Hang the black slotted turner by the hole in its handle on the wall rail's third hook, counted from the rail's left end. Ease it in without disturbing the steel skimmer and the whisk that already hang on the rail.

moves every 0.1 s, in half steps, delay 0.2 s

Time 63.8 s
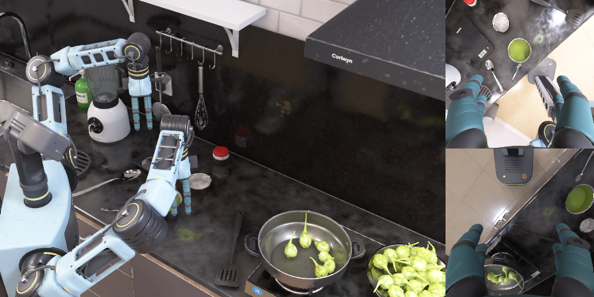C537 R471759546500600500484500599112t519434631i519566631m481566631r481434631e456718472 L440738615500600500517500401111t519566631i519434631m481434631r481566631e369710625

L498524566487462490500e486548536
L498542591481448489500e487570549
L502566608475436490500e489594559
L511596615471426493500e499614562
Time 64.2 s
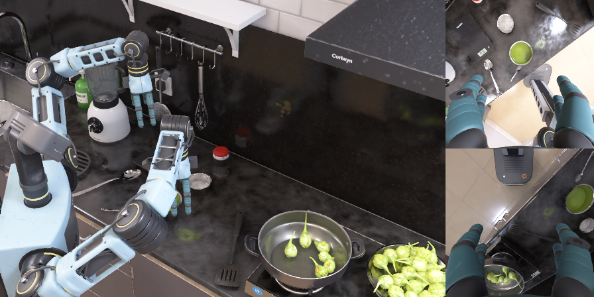C537 R471759546500600500484500599112t519434631i519566631m481566631r481434631e456717472 L440741624506600494534492406111t519566631i519434631m481434631r481566631e367717630

L524628611467422501500e513632561
L541660589464420509500e536648556
L564688556467424517500e561654548
L593704516472432526500e592658534
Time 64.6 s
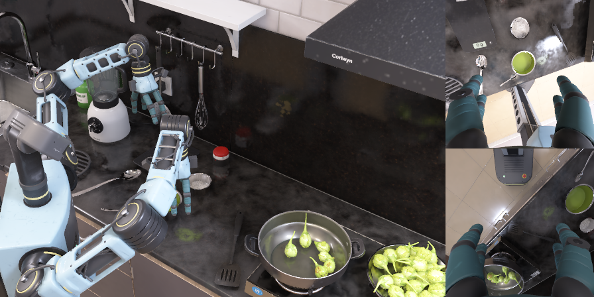C537 R471759546500600500484500599112t519434631i519566631m481566631r481434631e456718472 L444760642513597478569476432111t519566631i519434631m481434631r481566631e368737640

L618706469481442533500e623646515
L637696424492452537500e647632492
L649672383508462538500e666602471
L654640354523472534500e674574450
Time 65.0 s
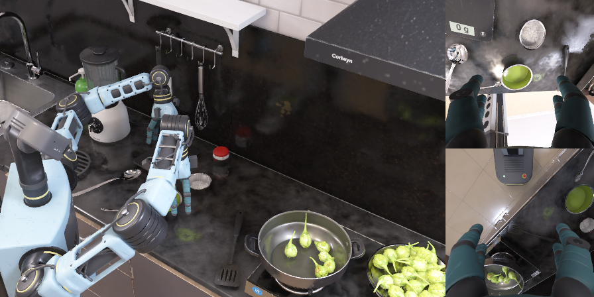C537 R471759546500600500484500599112t519434631i519566631m481566631r481434631e456717472 L460793642506594468592482464111t519566631i519434631m481434631r481566631e385761643

L650604341538478526500e676542432
L640570339548484515500e666518418
L627540347556488503500e651498410
L610514363560492493500e629482408
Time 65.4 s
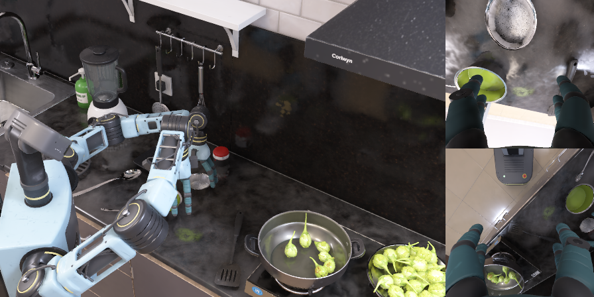C537 R471759546500600500484500599112t519434631i519566631m481566631r481434631e456717472 L485814618492598483597504477111t519566631i519434631m481434631r481566631e413771634

L595494383559494485500e609470411
L580482403554496480500e587466418
L562478425543496480500e565468431
L545478446531498482500e544476448
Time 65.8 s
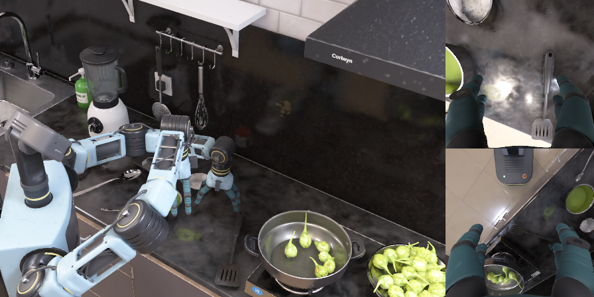C537 R471759546500600500484500599112t519434631i519566631m481566631r481434631e456717472 L501815599497599514598506482111t519566631i519434631m481434631r481566631e432768620

L526484465520498487500e525486467
Le513490484
hold
hold
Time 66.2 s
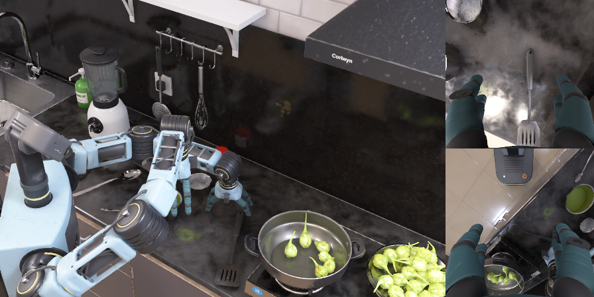C537 R471759546500600500484500599112t519434631i519566631m481566631r481434631e456717472 L507812593504596528599501484111t519566631i519434631m481434631r481566631e438764613

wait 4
L496498497
hold
hold
hold
L500504498t500492500i500508500m500508500r500492500
L505512497t500488500i500512500m500512500r500488500
L510526498t500488500i500512500m500512500r500488500
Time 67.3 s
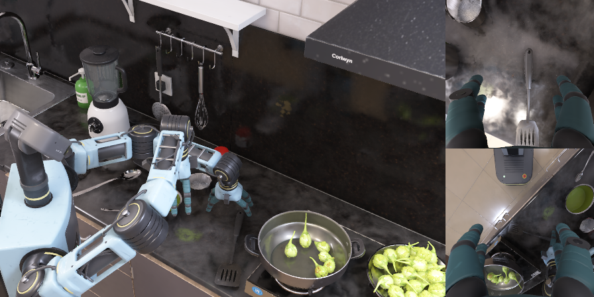C537 R471759546500600500484500599112t519434631i519566631m481566631r481434631e456717472 L507812592505596529599500484111t519566631i519434631m481434631r481566631e438764613

L514538498t500489500i500511500m500511500r500489500
L518548499t500489500i500511500m500511500r500489500
L522554499t500489500i500511500m500511500r500489500
L522556499t500489500i500511500m500511500r500489500
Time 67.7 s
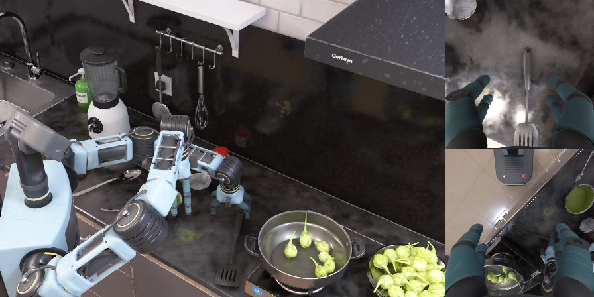C537 R471759546500600500484500599112t519434631i519566631m481566631r481434631e456717472 L510817592504596529599500484087t519551631i519448631m481448631r481552631e439766611

L518554499t500489500i500511500m500511500r500489500
L514548498t500489500i500511500m500511500r500489500
L508542499t500495500i500510500m500510500r500490500
L504534499t500496500i500505500m500505500r500495500
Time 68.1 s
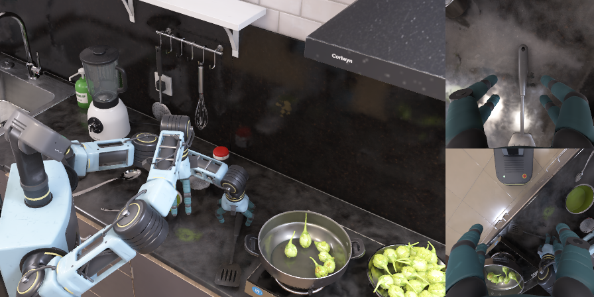C537 R471759546500600500484500599112t519434631i519566631m481566631r481434631e456717472 L513826592504596529599501484060t519537631i519460631m481460631r481540631e441769606

L500530498t500499500i500501500m500501500r500499500
L498528498t500493499i500508499m500508499r500492499
L496528497t500499500i500501500m500501500r500499500
L498524498t500494499i500509498m500509498r500491498
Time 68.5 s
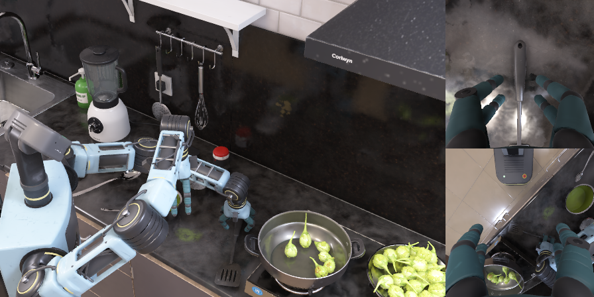C537 R471759546500600500484500599112t519434631i519566631m481566631r481434631e456717472 L514832592504596529599500484049t519532631i519467631m481467632r481533631e441771605

L498520498t500502500i500499500m500499500r500501500
L498516498
L496512497
L496508499
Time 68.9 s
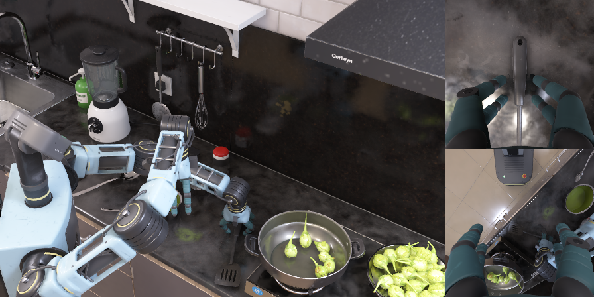C537 R471759546500600500484500599112t519434631i519566631m481566631r481434631e456717472 L514837592504596529599500484042t519530631i519471631m481471631r481529631e441773604

L498506500
Lr500501500
Lm500498500r500501500
hold
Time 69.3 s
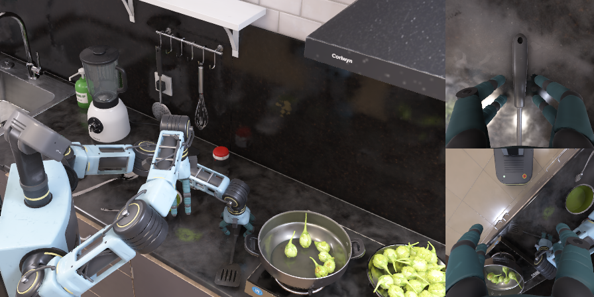C537 R471759546500600500484500599112t519434631i519566631m481566631r481434631e456717472 L514838592505596529599500484045t519531631i519470631m481470631r481530631e441773604

Lr500502500
Lm500498501r500502501
L496504499m500498501r500503501
Lm500497501
hold
Lr500503501
L498502500
L498496500m500496501
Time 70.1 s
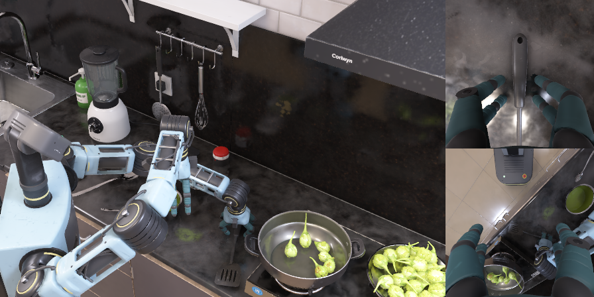C537 R471759546500600500484500599112t519434631i519566631m481566631r481434631e456717472 L514838592505596528599500484045t519531631i519470631m481470631r481530631e441773604

L498492500r500504501
hold
Lm500499500r500501500
L496496497m500502499r500499499
Lr500498499
Lm500502500
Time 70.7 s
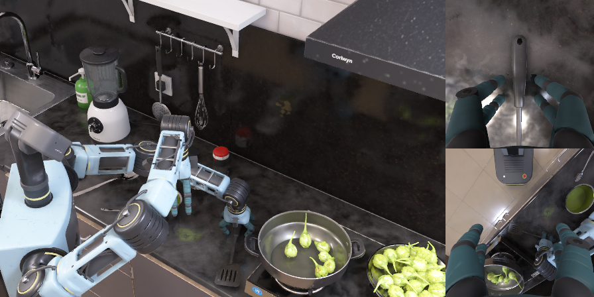C537 R471759546500600500484500599112t519434631i519566631m481566631r481434631e456717472 L514837592505596529599500484045t519531631i519470631m481467631r481533632e441773604

Lt500492500i500508500m500508500r500492500
Lt500488502i500506502m500506502r500494502
Lt500488501i500506501m500509500r500491500
Lt500487500i500507501m500510499r500490499
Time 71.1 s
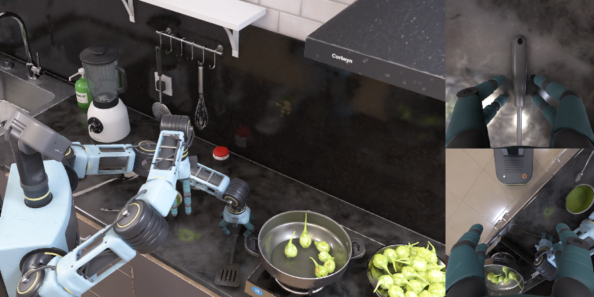C537 R471759546500600500484500599112t519434631i519566631m481566631r481434631e456717472 L514837592505596529599500484035t519525631i519474631m481473631r481527631e441773604

Lt500489499i500508500m500511499r500489499
Lt500492499i500509500m500510499r500490499
Li500509499m500510498r500490498
Li500509499m500510498r500490498
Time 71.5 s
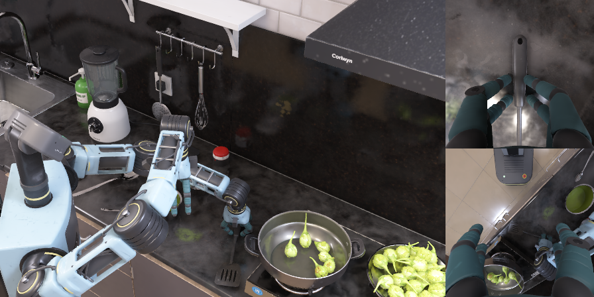C537 R471759546500600500484500599112t519434631i519566631m481566631r481434631e456717472 L514837592505596529599500484013t519511631i519482632m481483631r481517631e441773604

Lm500511497r500489497
Lt500499500
hold
hold
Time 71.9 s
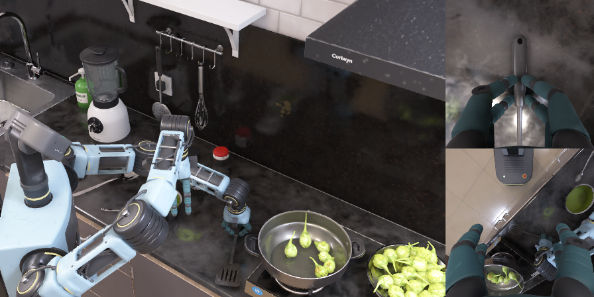C537 R471759546500600500484500599112t519434631i519566631m481566631r481434631e456717472 L514837592505596529599500484003t519510631i519490631m481485632r481515631e441773604

L498496498
L498490498
L498478498
L496464499
L496448499
L496436499i500501499
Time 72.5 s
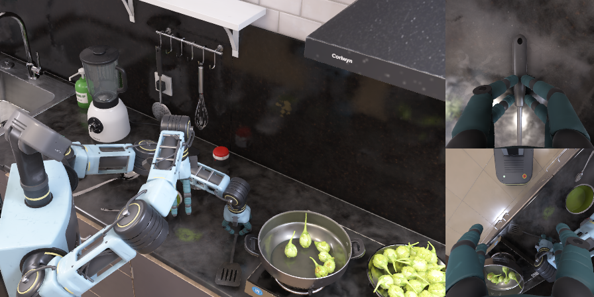C537 R471759546500600500484500599112t519434631i519566631m481566631r481434631e456717472 L514834592505596529599500484003t519509631i519490631m481485632r481515632e441772605

L498440498t500500499
L498452498
L498470498i500501499
hold
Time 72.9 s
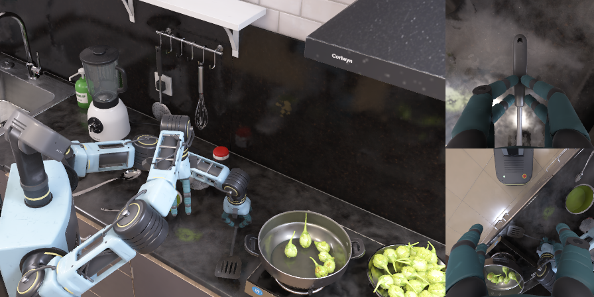C537 R471759546500600500484500599112t519434631i519566631m481566631r481434631e456717472 L514825592505596529599500484003t519510631i519490631m481485632r481515632e441768606

L498492498t500500501i500500501
hold
Lt500499502i500500502
hold
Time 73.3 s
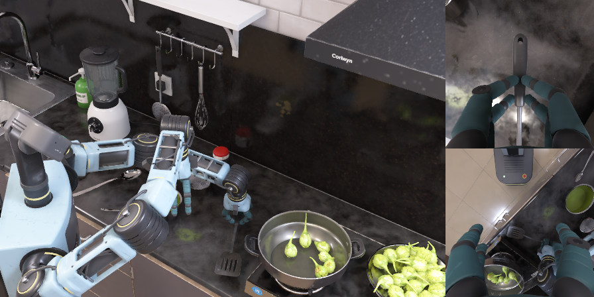C537 R471759546500600500484500599112t519434631i519566631m481566631r481434631e456717472 L514823592505596529599500484003t519510631i519490631m481485632r481515632e441767606

L493494503500502500500
L488486510500502498500t500499499i500500499
L480472523501504496500
L468456540503506492500
